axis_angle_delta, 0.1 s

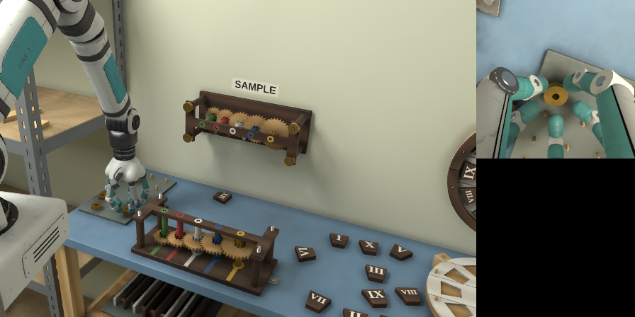R 562 -48 41, 0 0 -100, 74 67 0, 38, tips 0 -27 146, 26 -8 147, 16 22 147, -15 21 146, -25 -8 147. Base. Camera -422 -462 688, 90 10 -43, 14 -99 6

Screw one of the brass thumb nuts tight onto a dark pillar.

position: 0.1 0.0 -1.2; rotation: -0.72 0.70 -0.01 0.5; gripper: 3.7; thumb: 0.0 0.0 0.0; index: -0.2 0.1 0.0; middle: -0.1 -0.1 0.0; ring: 0.0 0.0 0.0; little: 0.2 0.1 0.0
base: 0.0 0.0 0.0
